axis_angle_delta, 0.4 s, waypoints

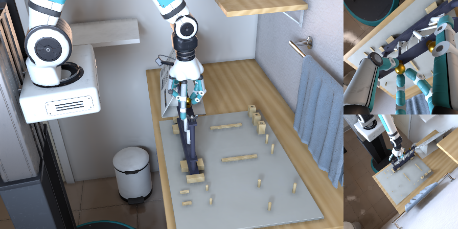R 440 5 1010, 2 1 -100, 99 -10 2, 22, tips 0 -19 144, 97 -32 142, 10 15 144, -12 16 145, -90 -29 144. Camera 199 -989 1635, 15 82 -55, 97 -22 -6

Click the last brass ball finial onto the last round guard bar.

position: -0.1 0.0 1.9; gripper: 3.2; thumb: 0.0 -0.5 0.2; index: 0.9 -0.3 -0.7; middle: 0.4 0.4 0.1; ring: -0.2 0.3 0.1; little: -1.6 -0.6 -1.0
